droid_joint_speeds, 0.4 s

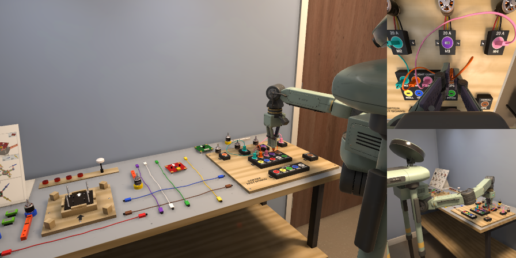R joints 58 101 -84 85 -80 97 -152, 773 -148 64, 0 0 -100, -1 -100 0, 7. Torso joints 591. Base. Camera -172 634 539, 88 -35 -31, -38 -92 -5

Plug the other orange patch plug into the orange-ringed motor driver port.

[-0.11, 0.23, 0.15, -0.22, 0.18, 0.21, 0.16, 0.96, 0.000, 0.000, 0.000, 0.000]
